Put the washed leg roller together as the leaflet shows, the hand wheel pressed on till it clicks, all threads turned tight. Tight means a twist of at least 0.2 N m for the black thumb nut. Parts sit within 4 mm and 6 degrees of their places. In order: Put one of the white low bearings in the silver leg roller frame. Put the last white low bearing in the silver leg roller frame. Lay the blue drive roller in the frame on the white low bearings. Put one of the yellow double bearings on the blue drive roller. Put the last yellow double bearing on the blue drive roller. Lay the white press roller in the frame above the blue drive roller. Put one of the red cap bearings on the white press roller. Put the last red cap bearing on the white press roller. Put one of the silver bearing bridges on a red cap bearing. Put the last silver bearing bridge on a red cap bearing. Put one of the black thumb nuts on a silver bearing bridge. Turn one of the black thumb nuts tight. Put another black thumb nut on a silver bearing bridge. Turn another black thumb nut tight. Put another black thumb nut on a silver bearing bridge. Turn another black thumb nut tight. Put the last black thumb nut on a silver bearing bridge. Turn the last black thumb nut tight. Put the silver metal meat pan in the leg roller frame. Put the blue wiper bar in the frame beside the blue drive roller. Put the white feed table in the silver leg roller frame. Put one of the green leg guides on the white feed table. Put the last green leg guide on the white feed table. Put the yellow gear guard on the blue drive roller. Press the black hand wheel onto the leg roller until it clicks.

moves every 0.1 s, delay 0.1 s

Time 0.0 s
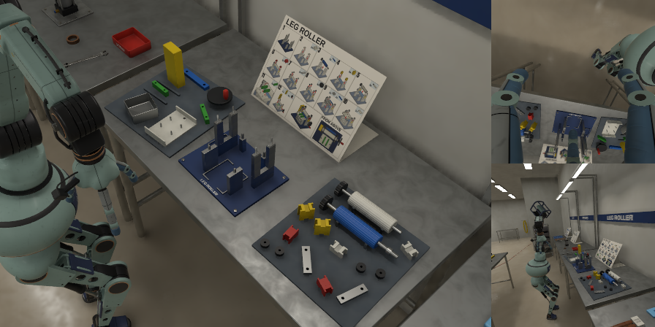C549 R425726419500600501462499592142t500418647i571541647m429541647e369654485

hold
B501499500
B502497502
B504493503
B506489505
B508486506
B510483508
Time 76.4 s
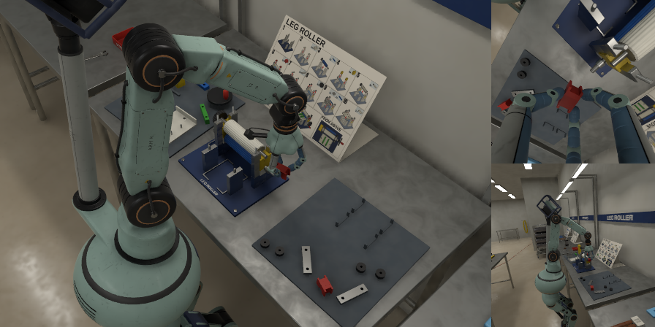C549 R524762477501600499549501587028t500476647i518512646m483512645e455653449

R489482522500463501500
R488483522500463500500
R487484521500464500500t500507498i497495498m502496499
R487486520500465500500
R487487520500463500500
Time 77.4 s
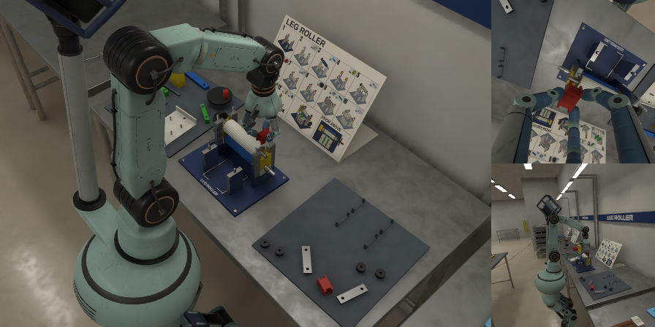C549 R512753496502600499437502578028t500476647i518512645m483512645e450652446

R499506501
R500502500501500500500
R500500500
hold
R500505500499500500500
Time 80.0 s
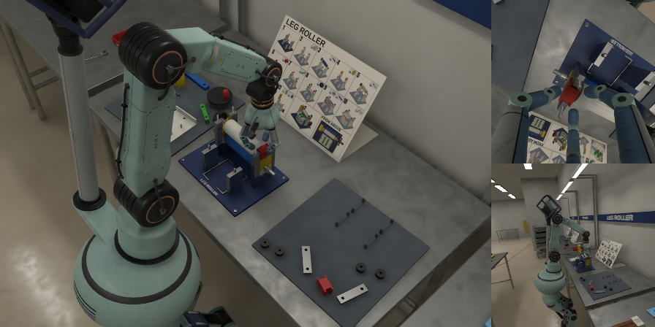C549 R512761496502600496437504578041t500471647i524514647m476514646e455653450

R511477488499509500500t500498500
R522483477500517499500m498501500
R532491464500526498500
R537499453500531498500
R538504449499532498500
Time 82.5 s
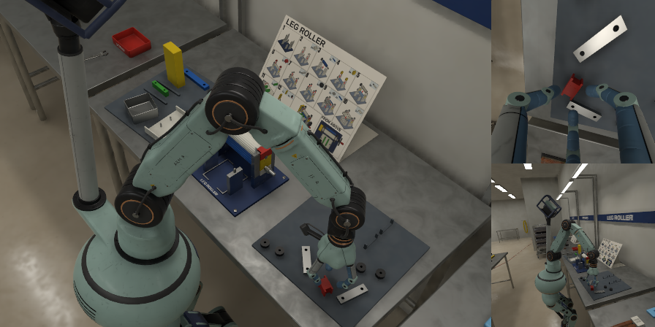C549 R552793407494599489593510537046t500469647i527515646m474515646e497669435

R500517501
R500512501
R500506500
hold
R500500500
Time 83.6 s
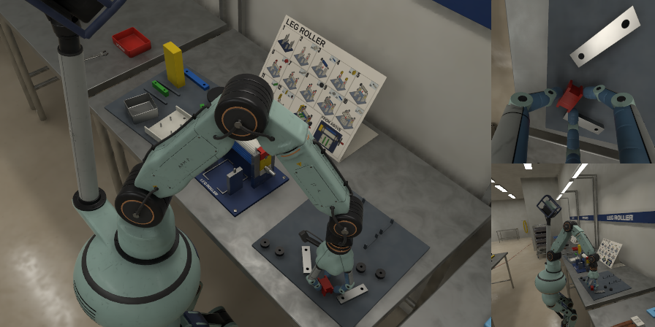C549 R552798407494599489593510537034t500475646i522513646m479513646e500672434

Rt500501499i499499499
Rt500506498i495497498m505497498
Ri495497498
Rt500506498i494496498m505496498
Rt500506498m505496498
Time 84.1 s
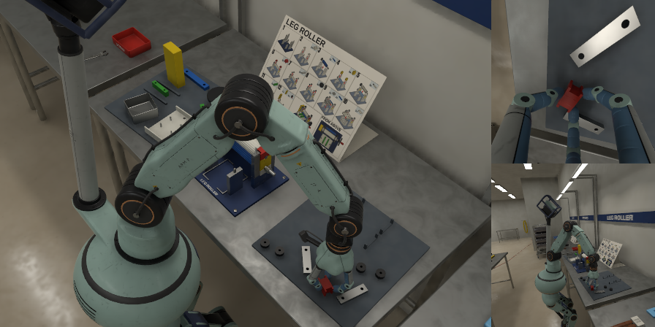C549 R552798407494599489593510537030t500476646i519512646m481512646e500672434

hold
hold
R500488502500499500500
R498475506500497500500
R494465519500491500500
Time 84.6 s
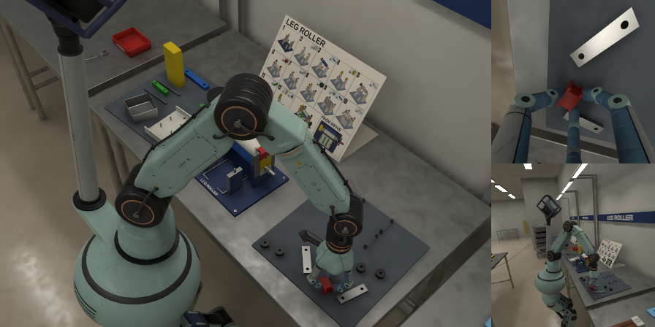C549 R552795408494599489592510538028t500476646i517512645m483512645e496669436

R491461534500484500500
R487462545500480500500
R485465550500478501500
R483468553500477501500
R482471554501477501500
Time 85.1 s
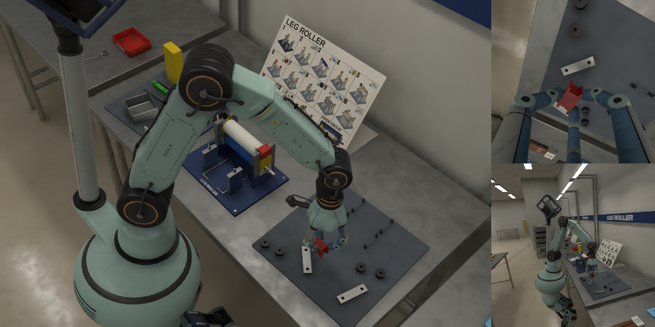C549 R546775429499599487574510566028t500476646i517512645m483512645e476658447

R480473555501477501500
R479475556501477500500
R477477556501478500500
R475479556501479501500i497495498m502496498
R473480556501479501500
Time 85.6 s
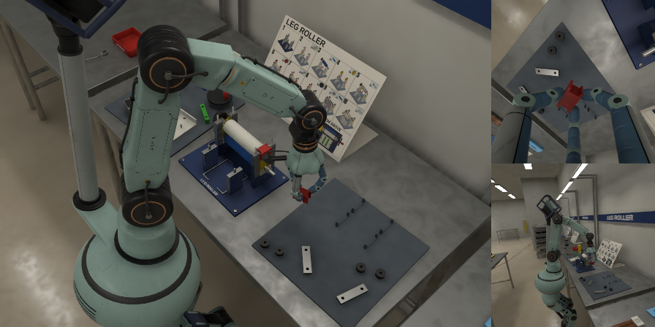C549 R534760460505599488540510591028t500476646i517512645m483512645e457653449

R472481554501479501500
R469482555501478501500
R467484553501479501500
R465484553501479501500
R463486552501478501500
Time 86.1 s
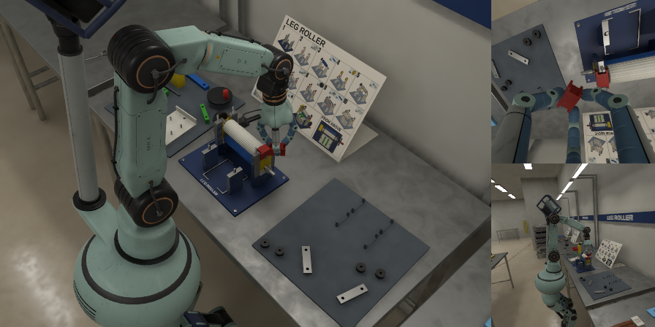C549 R518750490509599490501510600028t500476647i517512645m483512645e450652446

R461487551501477502500
R460489550501476502500
R459493549502476501500
R458498546501475501500
R462507540501477501500
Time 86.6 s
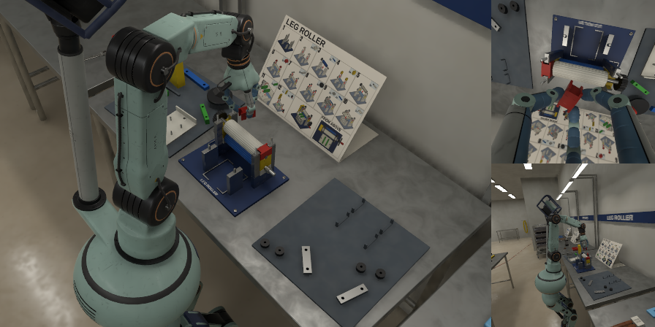C549 R496744517512599495458509590028t500476647i517512645m483512645e452652448

R469517532501481501500
R481522519501488502500
R492522508501495501500
R498514502
R500505501
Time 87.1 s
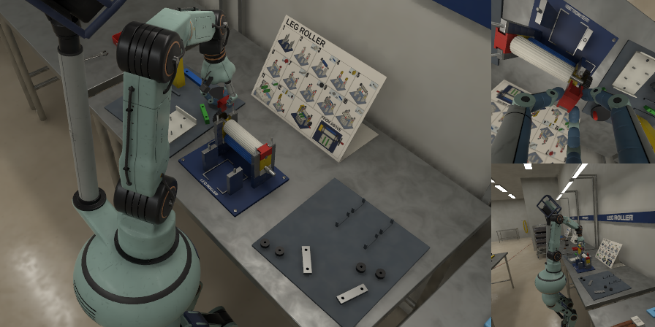C549 R485753529512599498437509577028t500476647i517512645m483512645e454653454

R500501500
hold
R500501500
R500508500499500500500
R500514500498500500500
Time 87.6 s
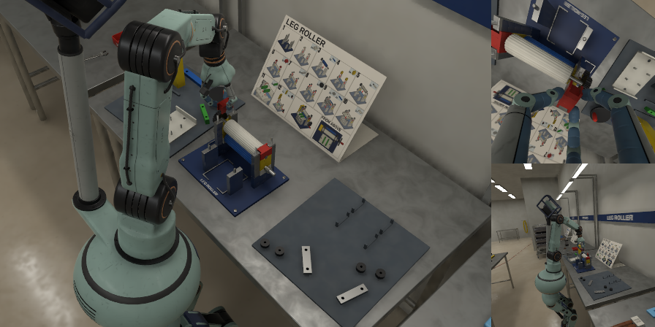C549 R485755529511599498437509577028t500476647i517512645m483512645e455654455

R499516501498500500500
R499515501
R500512500499500500500
R500509500
R500510500
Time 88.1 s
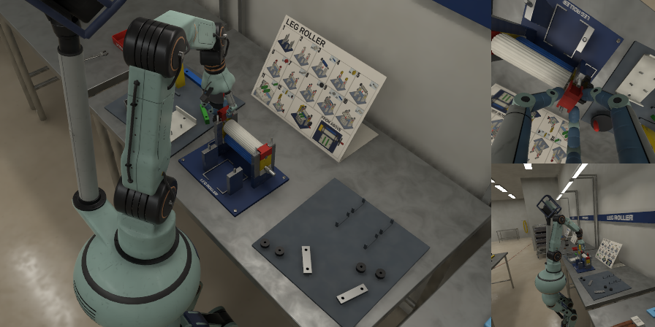C549 R485763529511599496437511577028t500476647i517512645m483512645e456655460

R500510500
R500507500
hold
hold
hold
Rt500505498i498497499m502497499
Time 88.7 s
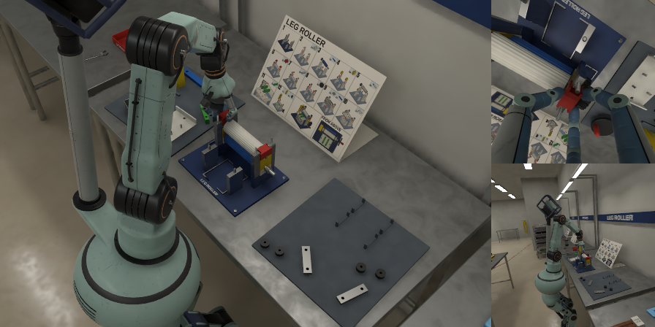C549 R485766529511599496437511577028t500476647i517512645m483512645e457655462

Rt500501499i502499500m498499500
Rt500497500i506502501m494502501
Rt500496500i507503501m492503501
Rt500496500i507503501m493503501
Ri504501501
R500497500t500499500i501500500
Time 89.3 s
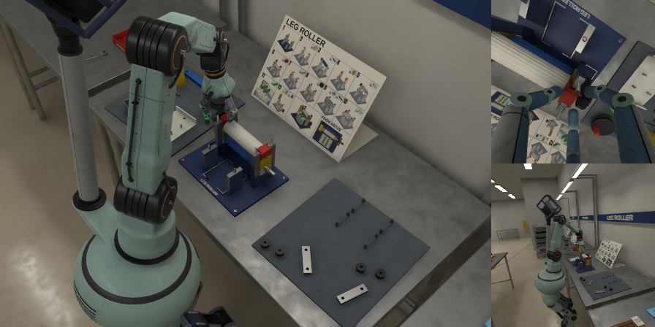C549 R485766529511599496437511577042t500471647i525515647m475515646e457655462

R500492500m500500501
R500489500
R500489500
R500492499
hold
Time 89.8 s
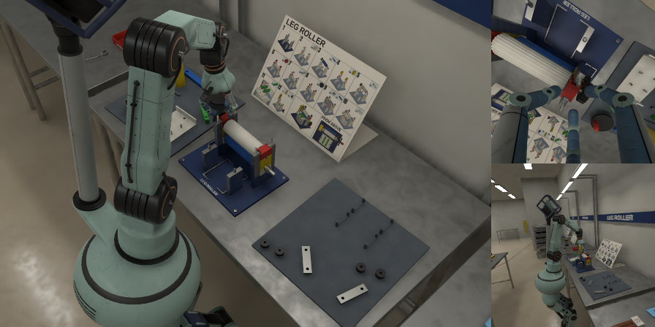C549 R485761529511599496437511577042t500470647i525514646m475515647e456655459

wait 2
Rt500498501i502502501m498501500
Rt500485504i513508504m487507503
Rt500468504i530517504m471517503
Rt500460501i539522500m461522500
Rt500467497i532519496m467519496
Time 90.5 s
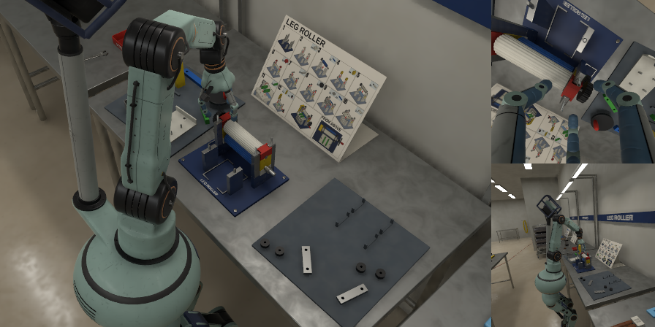C549 R485761529511599496437511577105t500439651i552530651m448530651e456655459

Rt500479496
Rt500488496
Rt500494498
Rt500498499
R501495499500501500500t500514500i491494500m510494500
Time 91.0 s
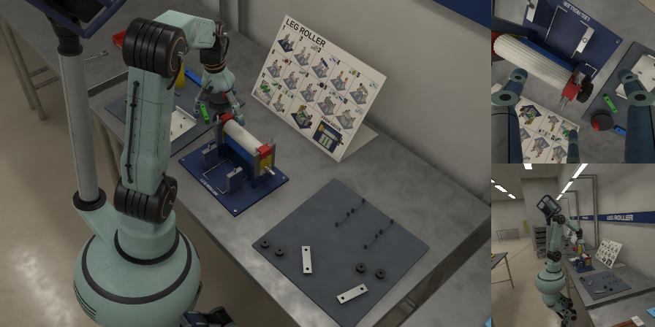C549 R485761529511599496437511577142t500417646i570541647m429541646e456655459

R504486497500504500500t500514500i490494500
R512480489500511501500t500511500i491495500m510494500
R523480479501519501500t500507499i492495499m509495499
R533483469501527501500t500505500i491495500m510494500
R537489463500530501500t500505500i491495500m510494500
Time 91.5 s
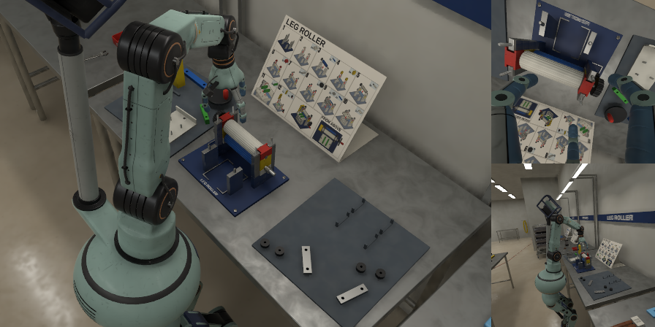C549 R494752520508599494461509592111t500435646i555532647m446531647e454653452

R538494460501531501500t500506500i490494500m511494500
R538498457501531501500t500507500i491494500m510494500
R537500455500530501500t500508500i491494500m510494500
R535502454500529500500t500508500i490494497m510494495
R532504454501528500500t500509500i490494493m510494491
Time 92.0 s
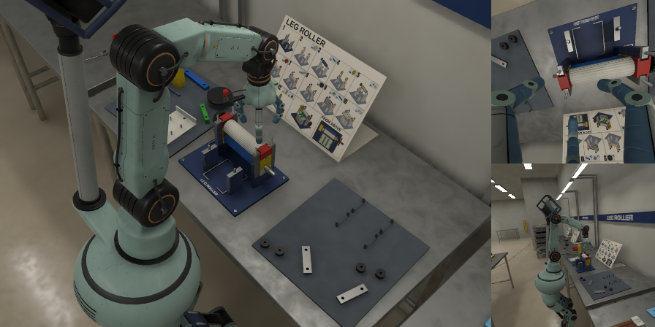C549 R514750496502600494517506598081t500446647i540523646m462522645e452652448

R530506452501528500500t500509500i490494489m512493487
R529508451500528499500t500511497i490494489
R527510450500528499500t500512492i496498494m503498495
R525511449500528499500t500512489i496498497m501499499
R523513449500528499500t500511491i500501500m501499500
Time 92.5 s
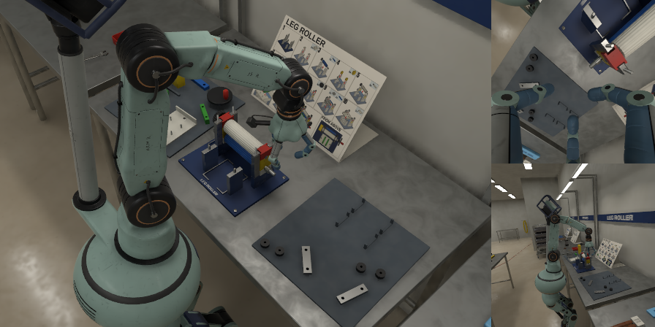C549 R529754469499600497565503576050t500464639i528516634m473515633e455653448

R521517448500528499500t500505499i496498497m505498498
R519520449500528499500t500496504i499499499m501500500
R516523450500529499500t500499500
R514528452500528499500t500503495
R511534457500526499500t500502497i497499499m502499499
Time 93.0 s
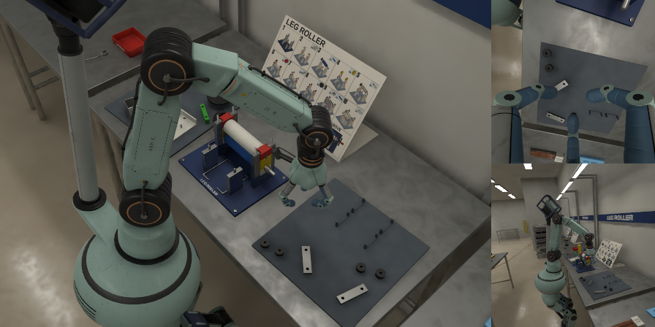C549 R539766442498600500595502531045t500468636i526515632m475515633e467655447

R509540461500524499500t500501498i500501500m499500500
R507544469500520498500t500500499i498499499m501499499
R504547479500514499500t500502498i501500500m499501500
R502542488499508499500t500501499
R501531495499504499500i501501501
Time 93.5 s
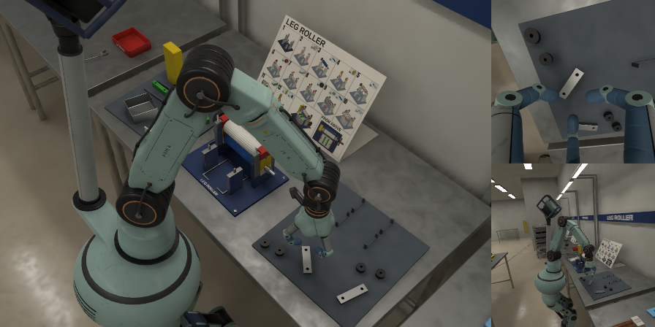C549 R542789427499600501600501499043t500470633i525514632m475515632e484662442

R500519499
hold
hold
hold
R500508499
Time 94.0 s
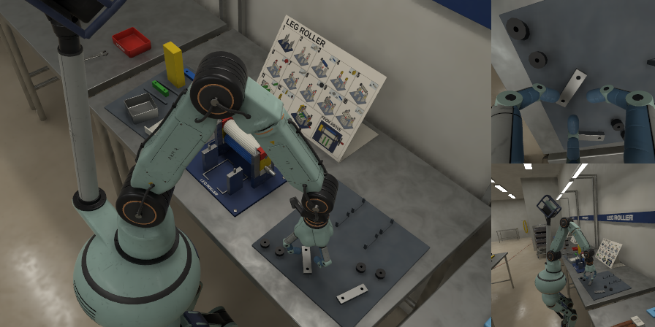C549 R542793426500600500600500498044t500470633i526515633m475515632e488664441

R501517499
R501521499
R500520500
R500515501
R500510500
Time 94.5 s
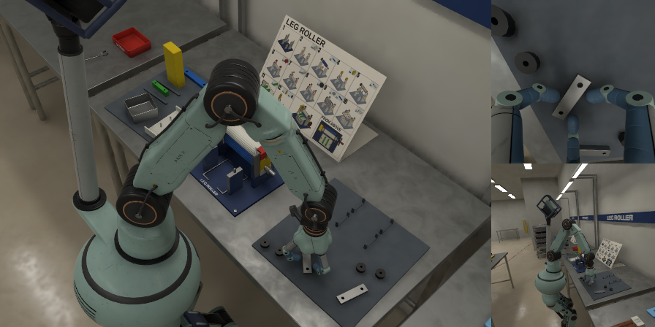C549 R542803426500600500600500498044t500470633i526515633m475515632e495668440

R500506500
R500502500
Rt500512500i490494500m510494500
Rt500503499i497498499m503498499
Rt500505498i494496497m506496497
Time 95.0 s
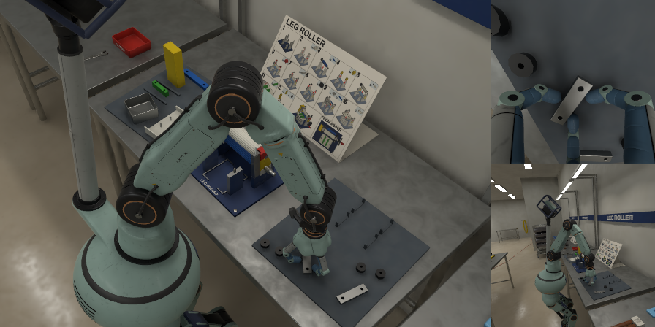C549 R542804426500600500600500498032t500476632i521513632m479512632e496669440

Rt500506497i492495495m507495495
Rt500506498
Rt500506498i495496498m505497498
Rt500507498m504496499
Ri497495499
hold
R500494500
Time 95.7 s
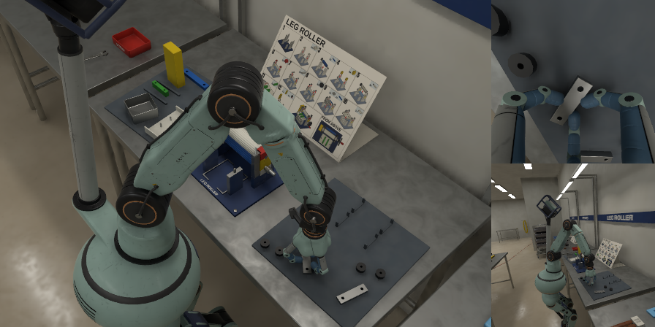C549 R542804426500600500600500498025t500477632i516511630m485511630e496669440

R500482501t500507497i498495498m502495498
R499468508500495500500
R496456519500487500500
R493451531500480500500
R490455540500475501500
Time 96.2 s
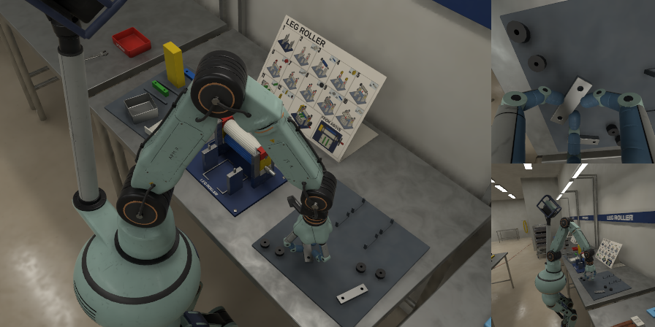C549 R541789432501600500599499511025t500477632i516511631m485511631e481660445

R488459546500471501500t500507496i498494498m501494498
R486464550500470501500
R483467553501469500500
R480471554501469501500
R478474554500470501500
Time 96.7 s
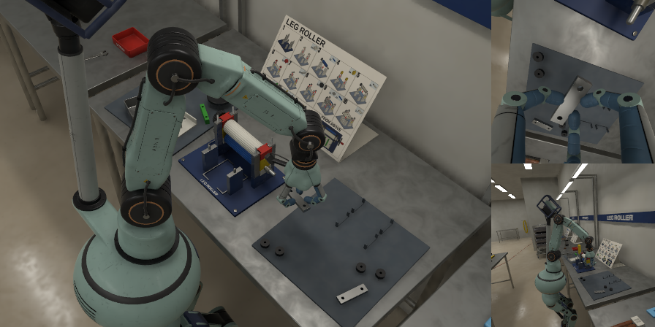C549 R533768459501600500578500562024t500477632i515511631m485511631e461654449

R476477554501470501500
R473479555501470501500i500494498m501494498
R471480554501469501500
R468482554501469501500
R466484552501469501500
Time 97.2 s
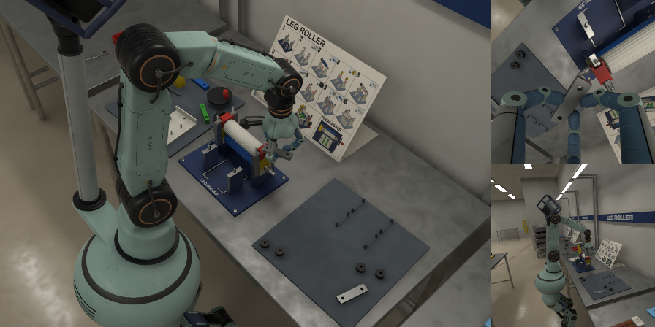C549 R519756488500600499532500595024t500477632i516511631m485511631e453652448

R464486551501468501500
R461488550501467501500m500493498
R459492549500466501500
R457497548500464501500
R460506541500466502500
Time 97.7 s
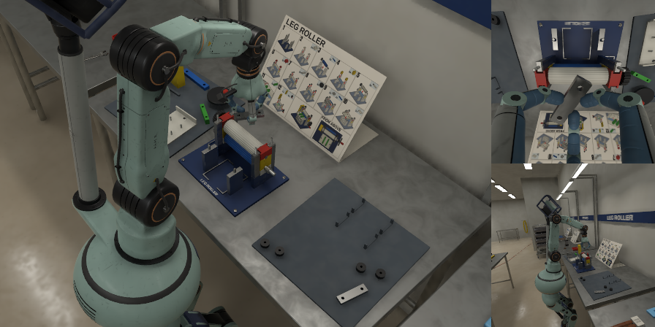C549 R498749516501600499470501595025t500477632i516511631m484510631e454653450

R466516533501471502500
R476523522501479501500
R487525512501489501500i501493498m499494498
R495520504501496501500
R499509501
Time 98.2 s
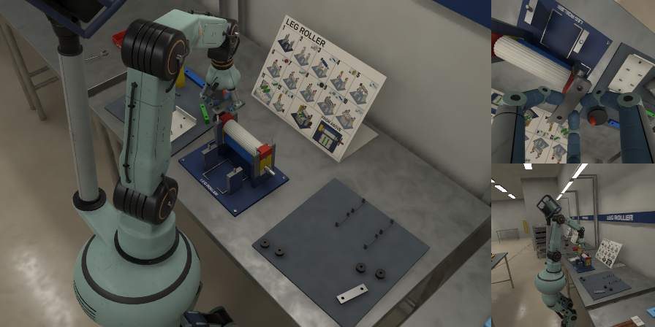C549 R485759529500600499436501577025t500477632i516510631m484510631e457655458

hold
hold
R500503501501501502500
R500505501503501503500
R500507501t500507497i496496497m504496497
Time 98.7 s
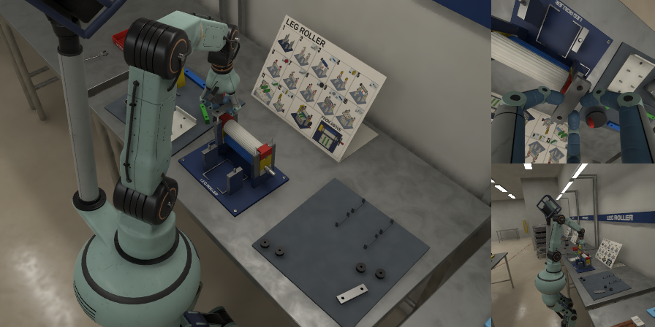C549 R485761529498600501436498577025t500477632i516510631m484510631e457655459

R500509500
R500513500
R500515500
R500510500
hold
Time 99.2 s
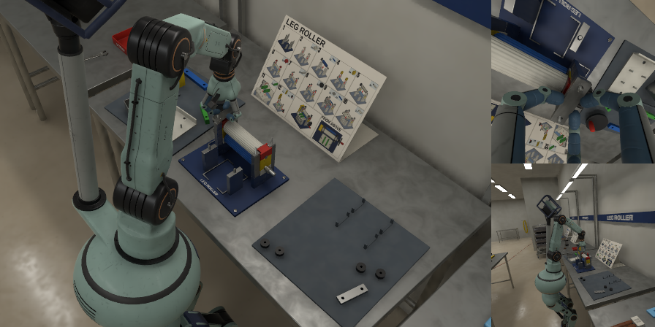C549 R485768529497600502436496577024t500477632i515511631m485511630e459656461

hold
Rt500505498i498496498m502496498
Rt500502499i499499499m501499499
Rt500499500i501501500m499501500
Rt500497500i503502500m497502500
Rt500495500i505502500m495502500
Rt500494501i508502501m493502501
Rt500497501m494501502
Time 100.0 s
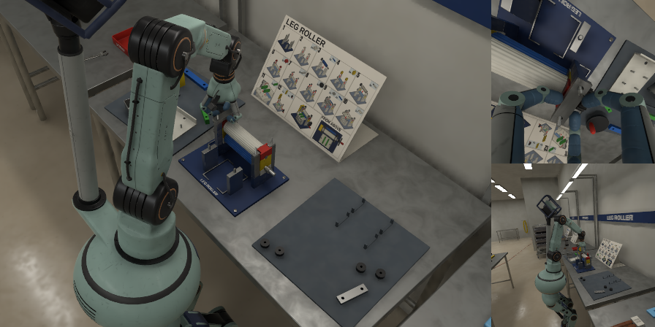C549 R485768529497600502436496577032t500473632i519513631m482513631e458656461

Ri504501501
Rt500501500m498500501
Ri501500501
Rm499500500
hold
R500498500
R500487500
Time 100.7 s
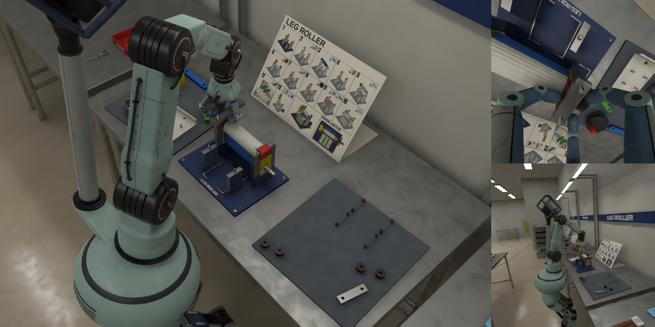C549 R485767529497600502436496577040t500472633i524514632m476514632e458656461

R501474498500502500500t500498500i502501500m498501500
R508471490500509500500
R517474482500517501500
R527483472499526501500
R535492462499533500500
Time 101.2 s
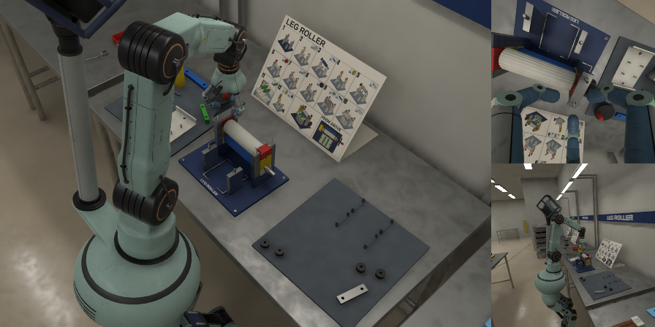C549 R492755521497600503458496591044t500470633i526515633m474515632e455653452

R539500457499537499500
R540505454499538499500
R541508452499538499500
R540510451498538500500
R540513449498538500500
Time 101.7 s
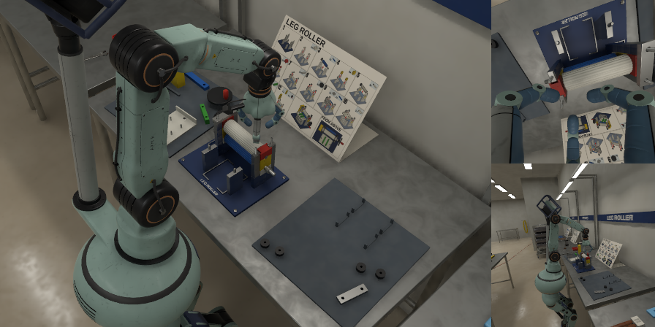C549 R514757496499600504528497596044t500470633i526515633m474515632e453652448

R539514448498538499500
R537515447499538499500
R536516447499537499500
R535517446498537500500
R534517445498537500500
